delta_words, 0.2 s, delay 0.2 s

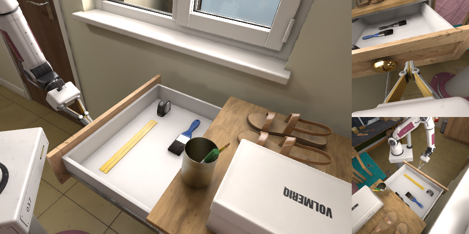R -278 575 595, 71 57 -41, -50 -1 -87, 0. Camera 626, 5 65 76, 100 -7 0

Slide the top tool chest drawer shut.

R right 4 down 4 near 2 tipaway 0 open 1
